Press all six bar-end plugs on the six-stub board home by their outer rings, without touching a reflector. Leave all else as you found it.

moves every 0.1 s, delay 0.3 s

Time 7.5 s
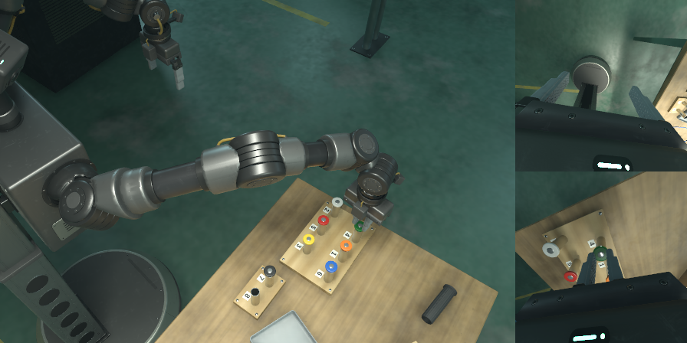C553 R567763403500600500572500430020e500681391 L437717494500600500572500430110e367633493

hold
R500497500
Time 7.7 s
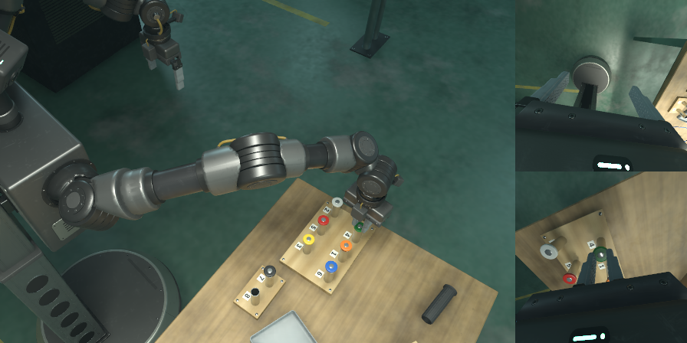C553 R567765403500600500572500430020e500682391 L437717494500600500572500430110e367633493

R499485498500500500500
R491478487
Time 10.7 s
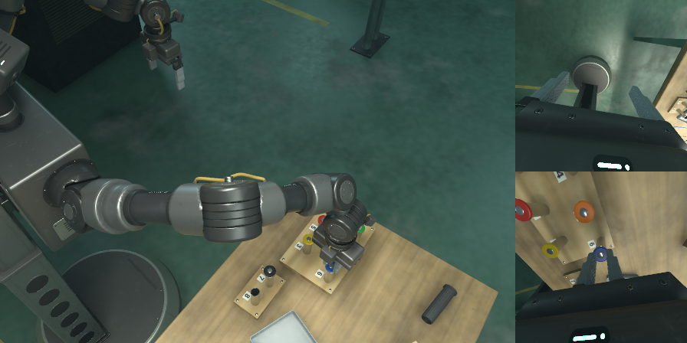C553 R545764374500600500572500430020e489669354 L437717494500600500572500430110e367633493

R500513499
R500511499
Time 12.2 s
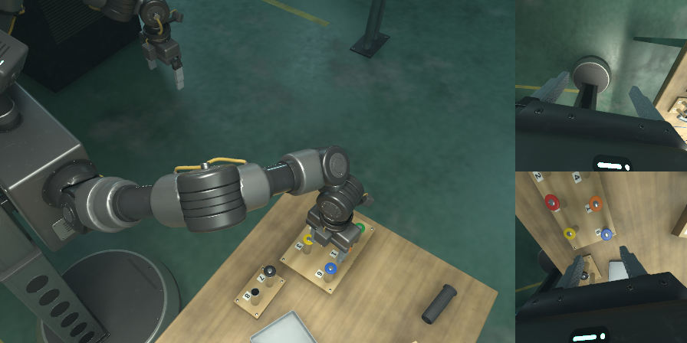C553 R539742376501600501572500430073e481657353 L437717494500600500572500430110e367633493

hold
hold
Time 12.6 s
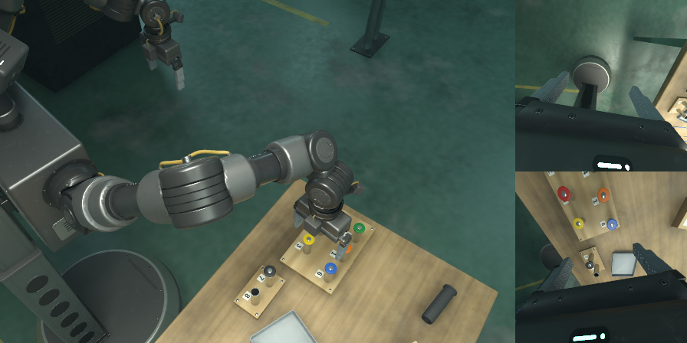C553 R534736376500600500572500430110e476652352 L437717494500600500572500430110e367633493

hold
hold
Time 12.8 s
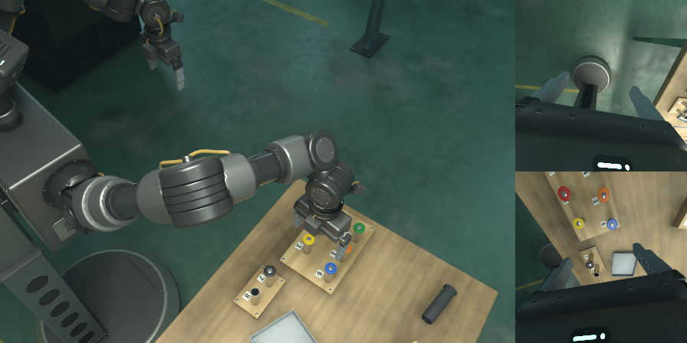C553 R534736376500600500572500430110e476652352 L438717494500600500572500430110e367633493

hold
hold
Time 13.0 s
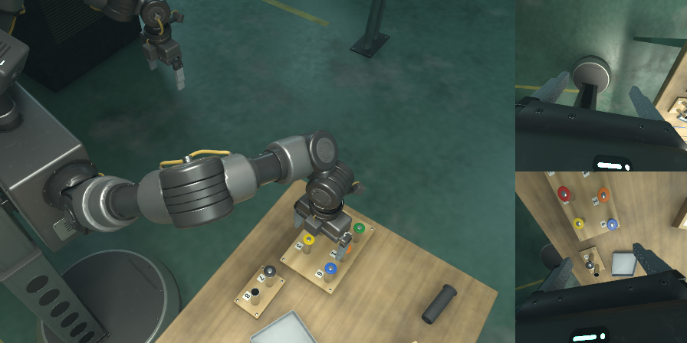C553 R534736376500600500572500430110e476652352 L438717494500600500572500430110e367633493

hold
hold
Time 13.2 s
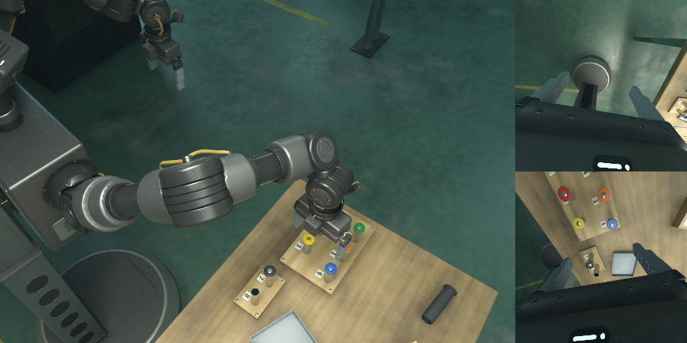C553 R534736376500600500572500430110e476652352 L437717494500600500572500430110e367633493

hold
hold
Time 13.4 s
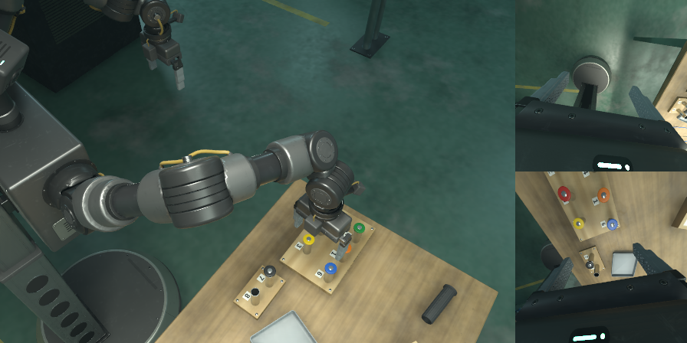C553 R534736376500600500572500430110e476652352 L438717494500600500572500430110e367633493

hold
hold
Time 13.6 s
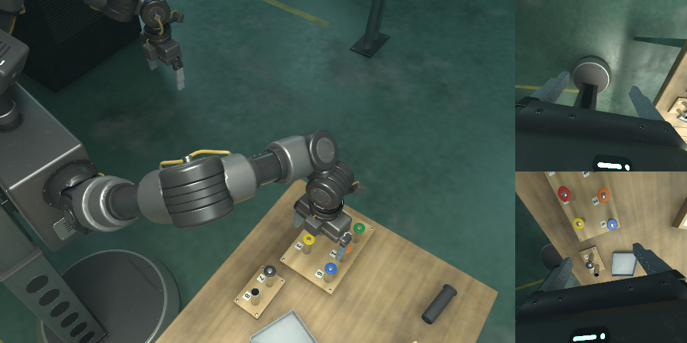C553 R534736376500600500572500430110e476652352 L438717494500600500572500430110e367633493

done
